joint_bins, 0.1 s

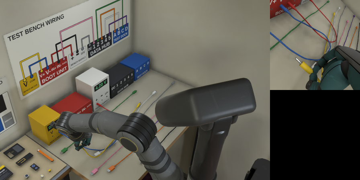R joints -34 21 -30 102 -17 61 109, 479 -1 76, 8 20 -98, -4 -98 -21, 0, tips 15 33 89, 16 44 91, 6 37 53. Torso joints 502. Base. Camera -172 531 995, 47 -64 -61, -80 -60 2

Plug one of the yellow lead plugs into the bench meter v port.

128 128 128 128 128 128 128 0 128 128 128 128 128 128 128 128 128 128 128 128 128
